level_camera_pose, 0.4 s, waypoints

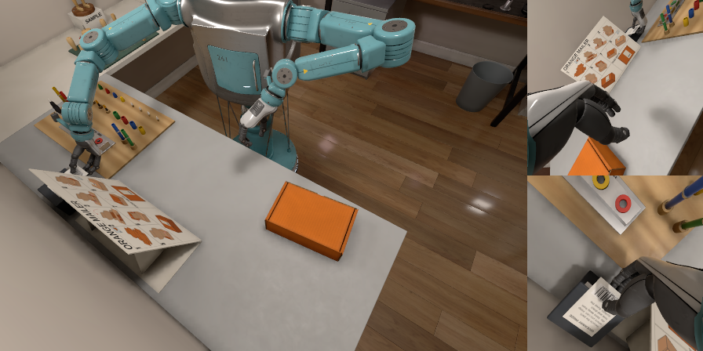R -693 776 554, -50 50 -71, 29 87 41, 22, tips 15 28 124, 21 64 126, 4 65 125. L -61 661 584, 0 100 0, 82 0 57, 34, tips 15 -22 124, 21 -71 125, 4 -72 125. Base. Camera 853, -4 83 55, 100 5 0
R327694388450550429529587541022t500500500i500500500m500500500 L485665396500600500582500557034t500500500i500500500m500500500 B500500500

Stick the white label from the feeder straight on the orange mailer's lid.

R327694389450550429529587541008t500506500i500491500m500492500 L485665396500600500582500557035
